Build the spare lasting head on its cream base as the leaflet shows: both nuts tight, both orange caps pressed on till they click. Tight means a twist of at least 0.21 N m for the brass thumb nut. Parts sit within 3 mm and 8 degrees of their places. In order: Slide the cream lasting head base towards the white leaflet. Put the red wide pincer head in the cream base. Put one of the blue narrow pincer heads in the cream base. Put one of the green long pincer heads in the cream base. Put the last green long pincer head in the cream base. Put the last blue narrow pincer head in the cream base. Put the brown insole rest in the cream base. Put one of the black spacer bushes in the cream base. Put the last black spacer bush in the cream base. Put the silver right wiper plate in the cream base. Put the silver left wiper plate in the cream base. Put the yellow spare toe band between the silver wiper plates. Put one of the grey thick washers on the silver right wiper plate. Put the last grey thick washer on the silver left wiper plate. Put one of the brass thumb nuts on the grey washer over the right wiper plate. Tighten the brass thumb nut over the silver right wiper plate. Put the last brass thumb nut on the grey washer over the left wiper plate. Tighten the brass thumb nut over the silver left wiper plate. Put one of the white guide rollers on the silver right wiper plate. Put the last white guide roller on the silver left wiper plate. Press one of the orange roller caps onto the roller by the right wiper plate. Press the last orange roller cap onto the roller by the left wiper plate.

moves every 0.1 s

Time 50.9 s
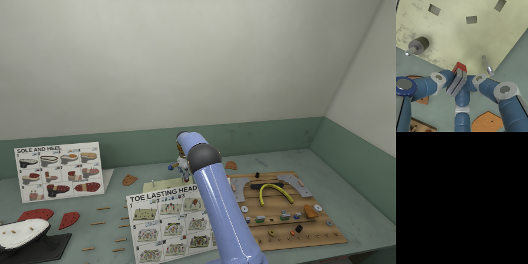C533 R483673401500600498483502598006t500481646i505504644m494504644e506577331

R450504498
R454507499500499500500
R458511499500499500500
R464515499
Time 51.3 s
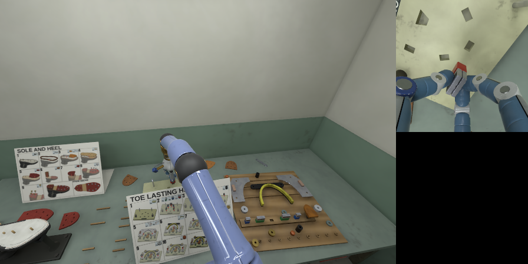C533 R464677401501600498481502598006t500481646i505504644m494504644e497587332

R474518500500499501500
R486518500
R495511500
hold
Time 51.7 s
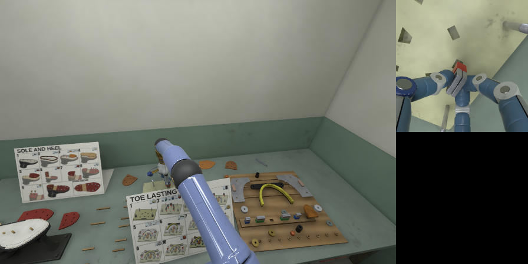C533 R459683401500600498480502598006t500481646i505504644m494504644e493595333

R500499500
hold
hold
R501500499501500501500
R502501498501500502500
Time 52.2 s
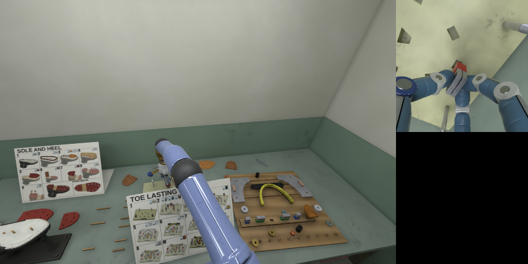C533 R459683401499600499480501598006t500481646i505504644m494504644e493594333

R502503499
R501505500
R500505500
R500505500
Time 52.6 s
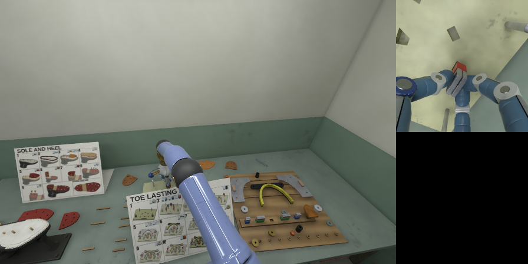C533 R459685400498600499480501598006t500481646i505504644m494504644e494593333

R500505500
R500505500
R500505500
R501504500
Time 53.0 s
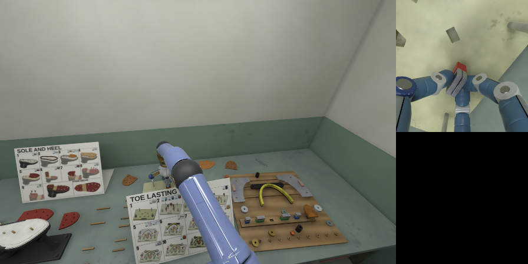C533 R459688401498600499480501598006t500481646i505504644m494504644e493595333

R500503500
hold
hold
R500499500
hold
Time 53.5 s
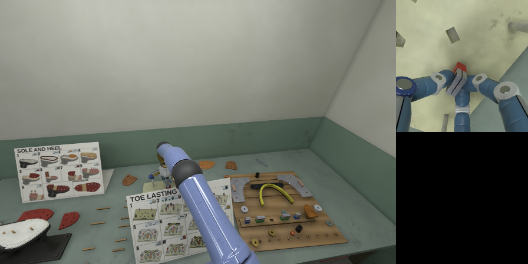C533 R459688401498600499480501598006t500481646i505504644m494504644e493595333

hold
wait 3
R501500500t500508497i492495495m508495495
Rt500501500i499500500m501500500
Rt500499500i501500500m499500500
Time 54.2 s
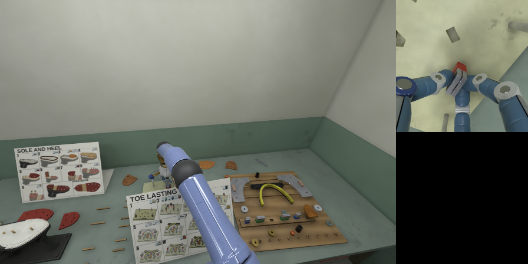C533 R459688401498600499480501598006t500480646i505504644m494504644e493595333

Rt500499500i501501500m499501500
Rt500498499i502501499m498501499
Rt500498499
Rt500491500i512506501m489506501
Rt500492500i513507502m488506502
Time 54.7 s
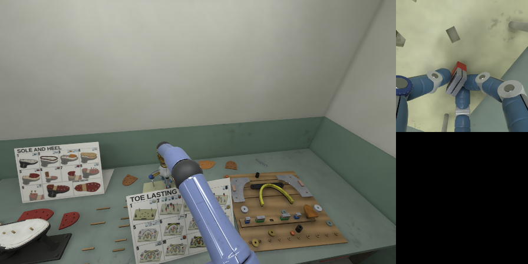C533 R459688401498600499480501598016t500476646i509507645m490507644e493595333

Rt500496501i512506502m489506503
Rt500501500i507503501m493503501
R500495500t500504500
R500487500m498501500
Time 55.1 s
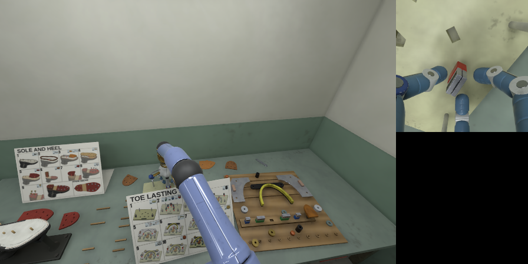C533 R459687401498600499480501598035t500472646i521512646m479512646e493595333

R500475500
R500465499
R504457499t500498500i503502500m498501500
R511452498
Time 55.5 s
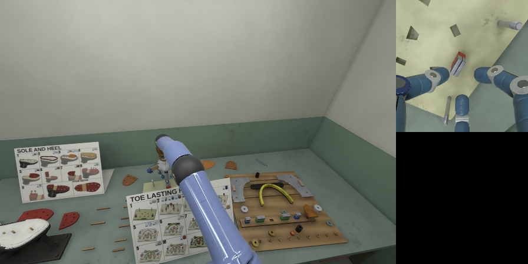C533 R459676400498600499480501598035t500474646i522512646m478513646e495587331

R522453496
R533458494500501500500
R542465493
R546469493500501499500
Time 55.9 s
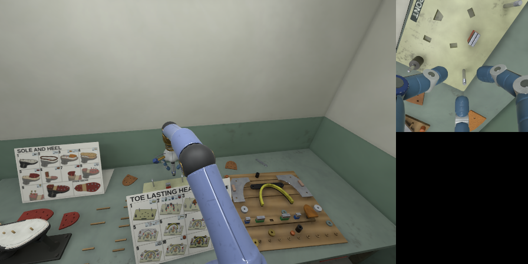C533 R472657398498600500481500598040t500472646i524514647m476514646e502572326

R548470492500502499500
R548471492
R548472492499501499500
R548472493499501499500
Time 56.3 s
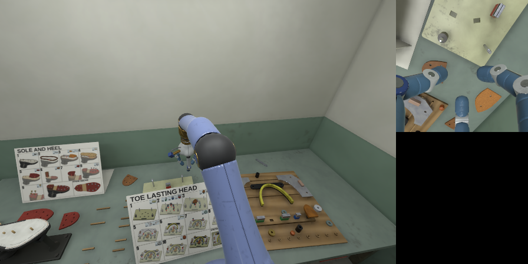C533 R492644395498600500483499599040t500472646i525514647m476514646e512560319

R549471493499502499500
R548471492
R548472492
R548472491500501500500
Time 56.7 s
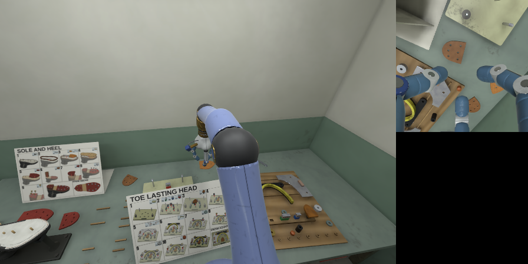C533 R509634392499600500485500599040t500472646i525514647m476514646e522552313

R549475490500502500500
R550478487500502499500
R550485484
R550493479499502499500
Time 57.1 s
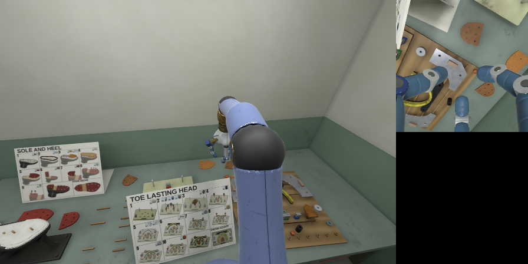C533 R532624387499600501487499599040t500472646i525514647m476514646e529547306

R546505475
R541517472500502499500
R534528469
R525535468
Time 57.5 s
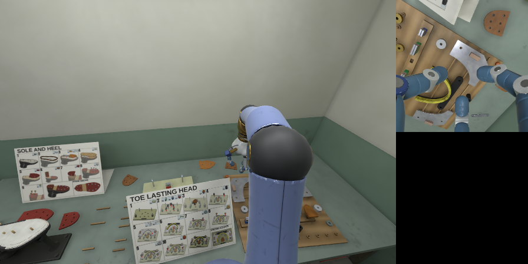C533 R550630375500600501489499599040t500472646i525514647m476514646e534543299

R518540469499501500500
R515543470
R513544470
R513545470500501499500
